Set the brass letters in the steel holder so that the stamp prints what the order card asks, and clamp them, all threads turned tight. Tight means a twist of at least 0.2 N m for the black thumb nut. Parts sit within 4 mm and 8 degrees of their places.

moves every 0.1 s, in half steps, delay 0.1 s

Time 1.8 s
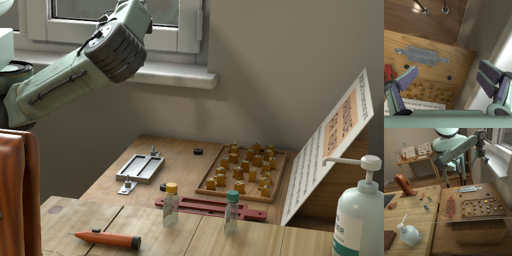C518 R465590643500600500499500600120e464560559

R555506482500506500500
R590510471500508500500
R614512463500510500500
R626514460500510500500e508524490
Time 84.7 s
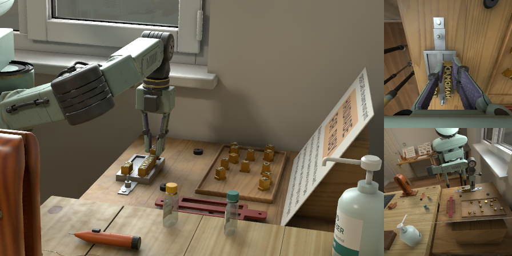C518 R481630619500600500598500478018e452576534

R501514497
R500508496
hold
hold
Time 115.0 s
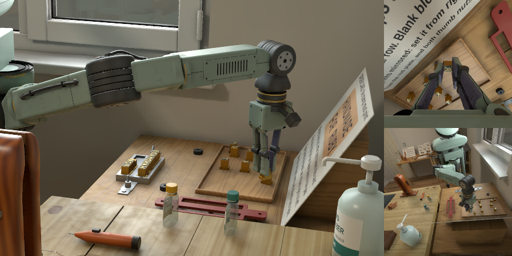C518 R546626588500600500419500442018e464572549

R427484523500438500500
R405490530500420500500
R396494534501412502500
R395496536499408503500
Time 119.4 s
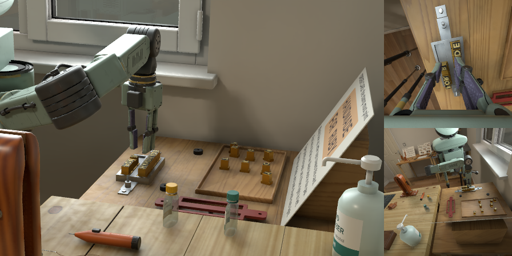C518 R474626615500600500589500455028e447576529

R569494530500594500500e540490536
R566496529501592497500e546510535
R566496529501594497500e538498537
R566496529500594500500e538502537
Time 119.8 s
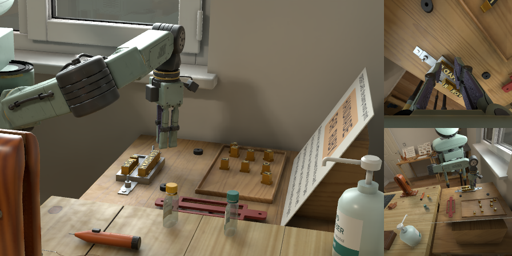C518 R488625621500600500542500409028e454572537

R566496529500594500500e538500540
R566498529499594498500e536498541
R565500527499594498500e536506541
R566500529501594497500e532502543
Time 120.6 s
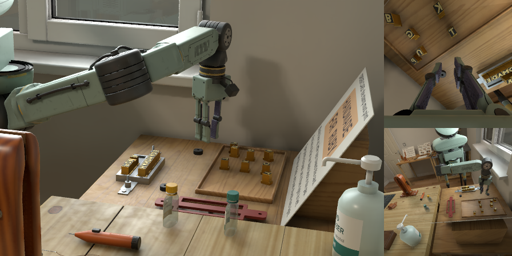C518 R516624633499600500420499440028e469572555

R568504528501596497500e525494553
R559504526501584497500
R545510521501564497500
R529514512500542500500
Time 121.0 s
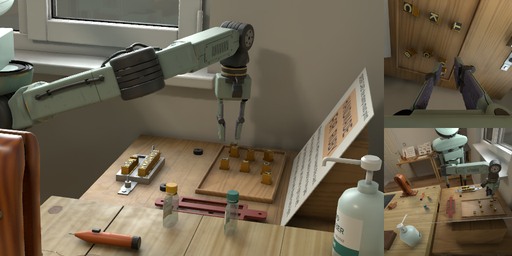C518 R529625639500600500400500498028e474572566

R512516504
R501512502
R500506500501500497500
hold
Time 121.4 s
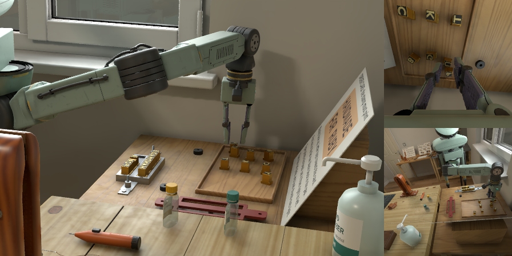C518 R531628640499600500401499511028e476573569

R500500500
hold
R500504500
R498512501
R498522501
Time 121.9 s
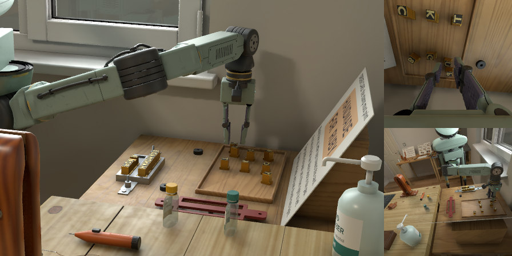C518 R532628640500600500401500512028e476573569

R500526500
R500522500
R500514500
R500506500
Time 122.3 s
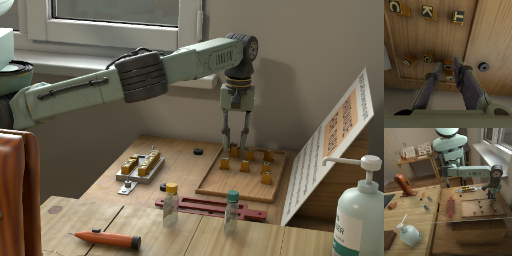C518 R531633640500600500401500512028e476575568

hold
R500502500500500500483
hold
hold
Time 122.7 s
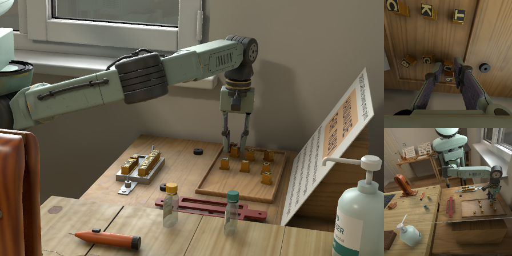C518 R531634640500600500401500512027e476575568

hold
hold
hold
hold
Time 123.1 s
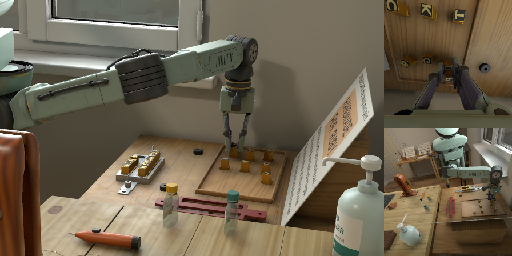C518 R531634640500600500401500512018e476575568

hold
R500492500
R500478500
R500460500
R498450501
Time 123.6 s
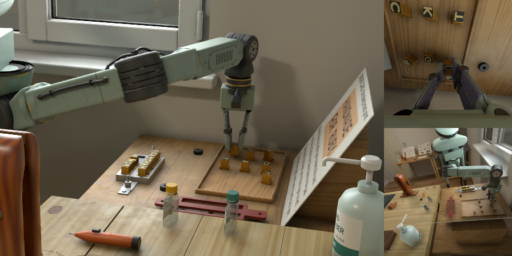C518 R531631640500600500401500512018e476575568

R492452498500490500500
R480466491500472500500
R464480485500448500500
R448490478498424501500
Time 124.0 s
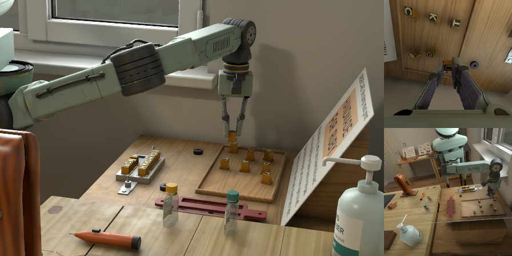C518 R529623639501600500400501499018e474571568

R437492476498410501500
R434494475501406502500
R434496475501406502500e483524451
R434498475499408503500e485528455
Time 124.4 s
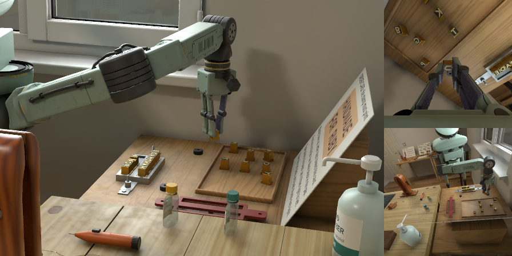C518 R516621634501600501421501439018e470572558

R436496477498408501500
R436496477498406501500
R434498475500406500500
R434500475499406503500e480522461
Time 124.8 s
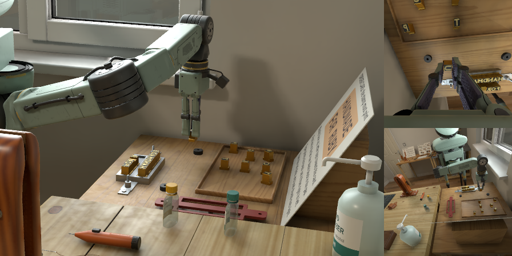C518 R502621629501600500476500403018e467577549

R434500475499406503500e473504465
R434500475499404503500e473506465
R436502474500408500500e467500464
R434504475500406500500e468504466
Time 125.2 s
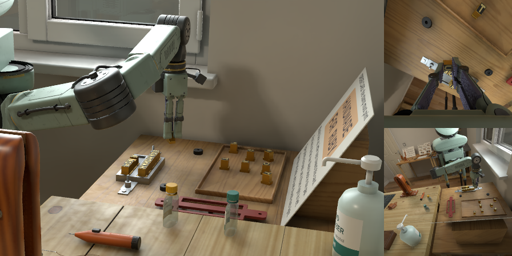C518 R489621624501600500541500409018e462579541

R433502477498404501500e466498465
R433504477499404503500e463494469
R443506477499416503500e464494470
R455512481499434503500e478510476
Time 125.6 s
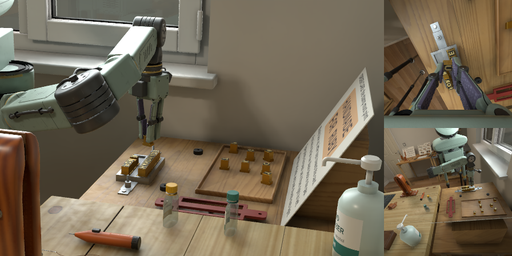C518 R475622619501600500589499455018e454579534

R472514489500460500500
R488516496500482500500
R497510499
hold
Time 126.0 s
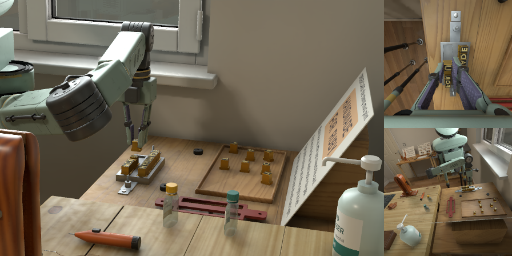C518 R470625617501600500598499479018e451581530

hold
hold
R501510502500500500506
R501522502
R501528502
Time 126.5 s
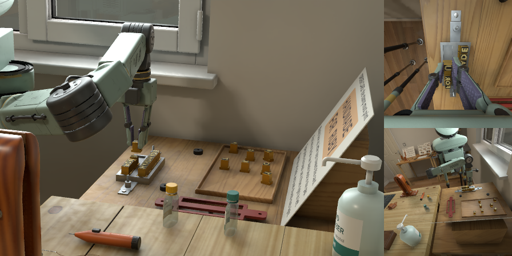C518 R470625617501600500598499478018e451582531

R500526500
R500522500
R500518500
R500514496
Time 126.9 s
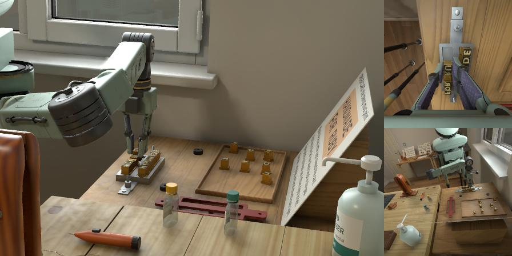C518 R470631617500600500598500478018e452584530

R498508494
hold
hold
R498502497498500501510
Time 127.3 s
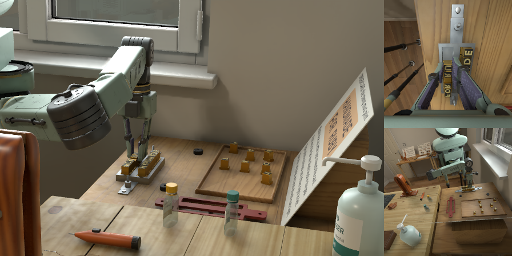C518 R470633617501600501598500478018e451586529

R498502497498500501506
hold
hold
R498496497
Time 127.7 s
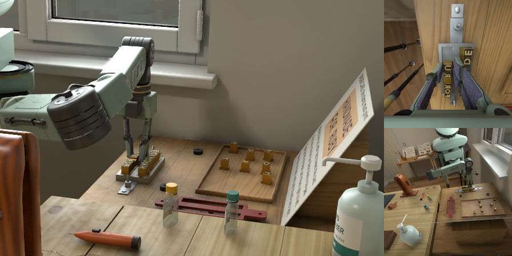C518 R470633617500600500598500478023e451586529

R498490497
R498482497
R499476498
R514476503500490500504
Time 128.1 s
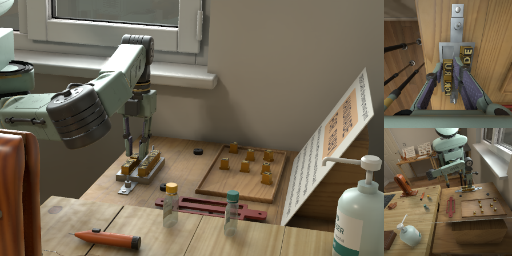C518 R470631617500600500598500478024e451585529

R534478509500474500500e510480515
R564482514500452500500e522480526
R591486520500430500500e541496538
R608492524500418500500e545494545
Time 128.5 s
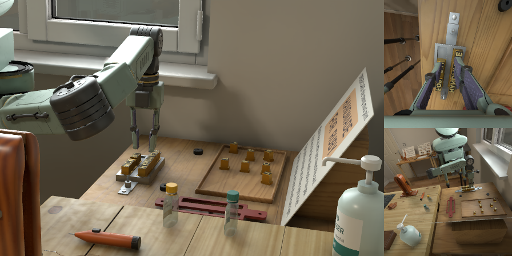C518 R477626618500600500600500496028e453581532

R613496525500414500500e548498550
R613496525499412498500e551506553
R614496527501412497500e546496556
R614498527501412497500e543496560
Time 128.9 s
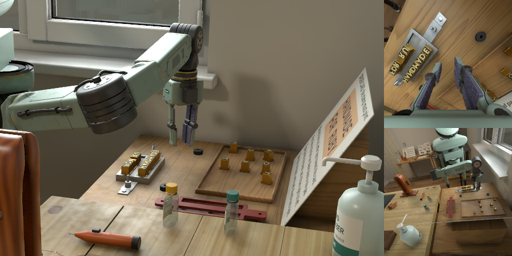C518 R500625623499600500584501554028e464582543

R613498525501414497500
R613500525501412497500
R613502525501412497500e540498574
R614504527501412497500e535488580
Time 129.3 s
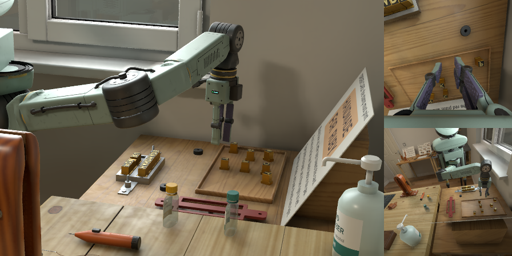C518 R524624628499600500536500593028e474583556

R617502527501412497500
R605508523501422497500
R580514518501440497500
R552516512500460496500
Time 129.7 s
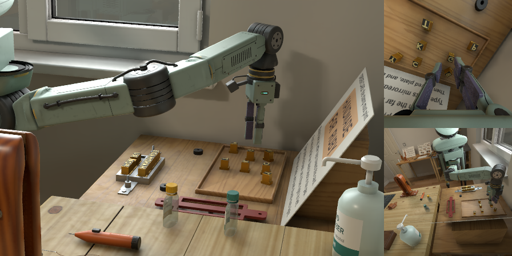C518 R546625634498600500477499597028e481583575

R523516507500480496500
R507512503
R502506499
hold
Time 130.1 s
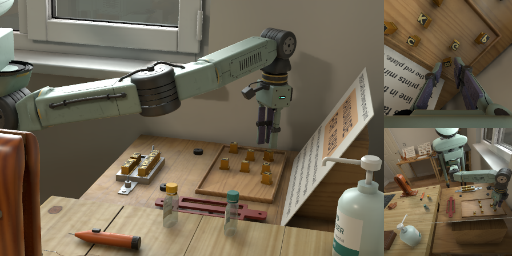C518 R553628635500600500459500591028e483585581

hold
R500510500500492500500
R499520498500484500500
R499526498
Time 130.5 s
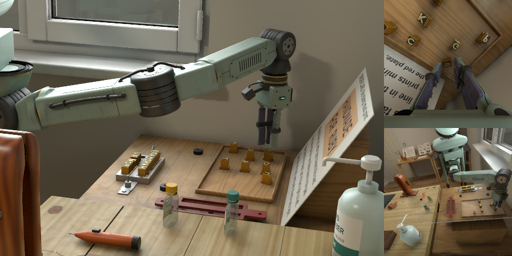C518 R553629635500600500458500591028e483586581

R500524500500496500500
R501516502
R500510500
hold
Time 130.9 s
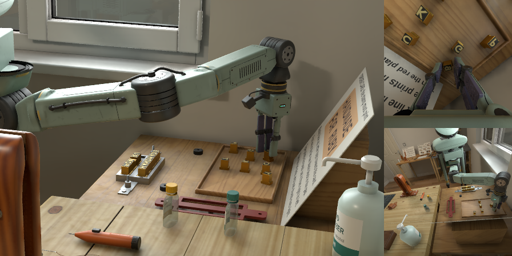C518 R553634635500600500453500588028e483588579

R500502500500500500483
hold
hold
hold
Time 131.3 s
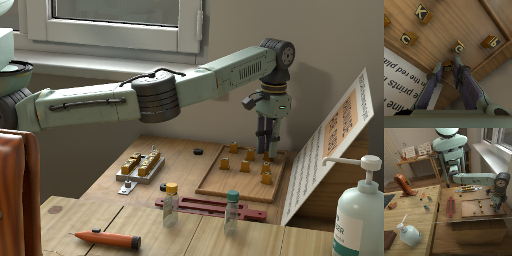C518 R553634635500600500453500588021e483588579

hold
hold
R500498500
R500486500
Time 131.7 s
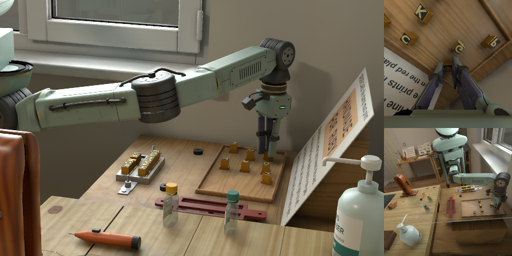C518 R553634635500600500453500588018e483588579

R500470500
R498454501
R496448500500502500500
R478456495500518500500
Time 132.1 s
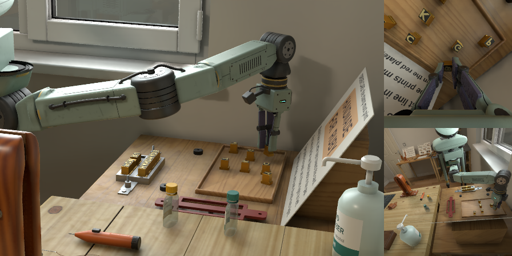C518 R553629635500600500453500588018e483586580

R452472492500538500500
R423484487500562500500
R401490483501580502500
R387492480501590502500
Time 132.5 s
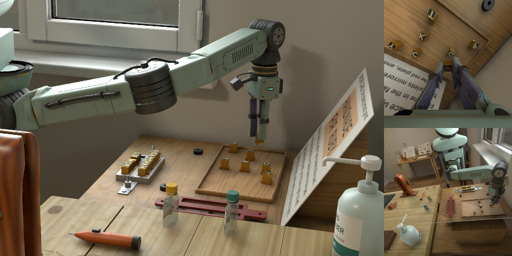C518 R544622634501600500476500597018e480581573

R386494481499590503500
R384496482500592504500
R385498483502594503500
R386498481502594503500
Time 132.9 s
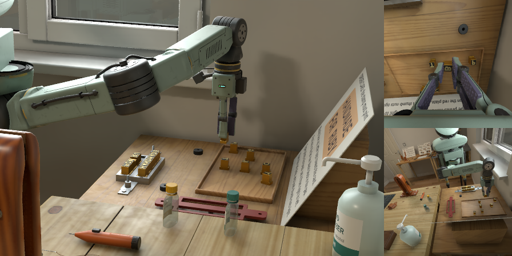C518 R521621630501600500538500592018e471577556

R387498482499590503500
R384500482499592503500e452482450
R387500482501592502500e455496453
R386504481502594503500e460508452
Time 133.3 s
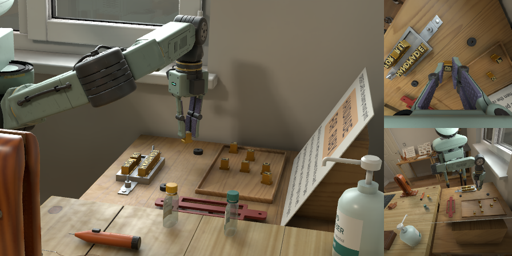C518 R498621626501600499586499550018e460570545

R391504482501588502500e455496460
R409510487499572503500e471506469
R431514489499556503500e482510479
R465516494501530502500
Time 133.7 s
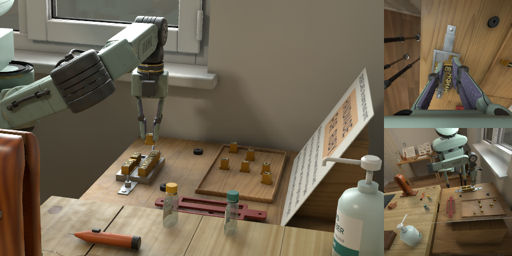C518 R476622623501600500600499492018e452571536

R487514499501512502500
R498508501
hold
hold
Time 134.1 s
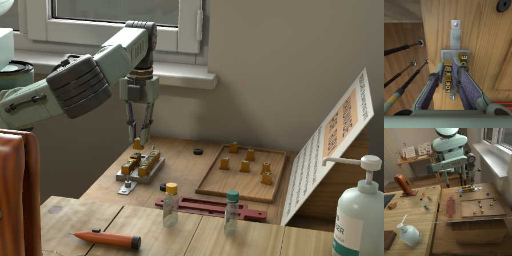C518 R471625622500600500598500478018e451572534

hold
R500510500500500500506
R500522500
R500528500
R500526500
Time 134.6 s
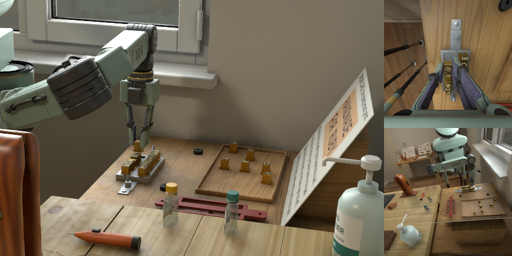C518 R471627622500600500598500478018e451573534

R499522498
R499518498
R500512496
R498508494
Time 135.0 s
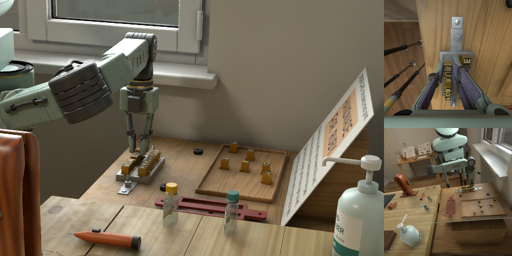C518 R471632622500600500598500478018e452575534

R500504496
hold
hold
hold
R499500498500500500510
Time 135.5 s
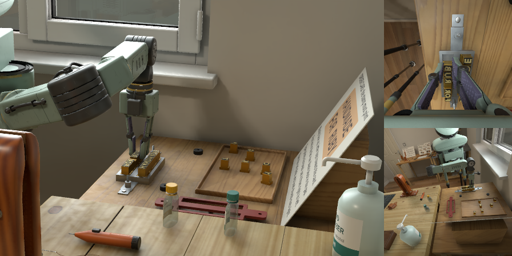C518 R471633621500600500598500478018e451576533

R499500498500500500506
hold
hold
R500496500
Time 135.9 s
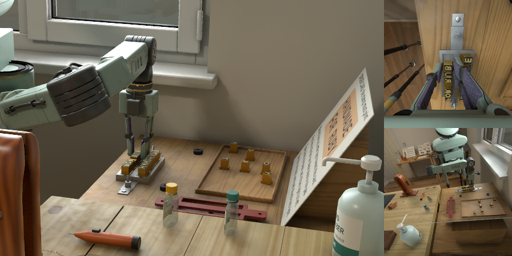C518 R471633621500600500598500478024e451576533

R500490500
R500482500
R500476500
R514476496500502500500
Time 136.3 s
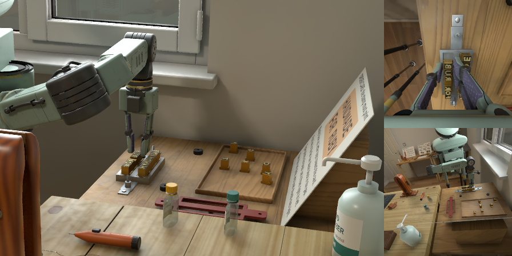C518 R471630621500600500598500478024e451575533

R538478490500504500500
R571482478500510500500
R599486470500514500500
R618490462499516498500
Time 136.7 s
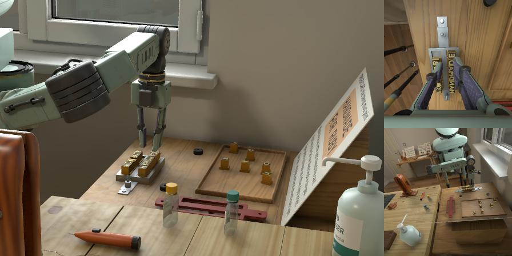C518 R481626618500600500596500474024e450574533

R624494461499518498500
R624496464499518498500
R623498462499518498500
R627498461499518498500
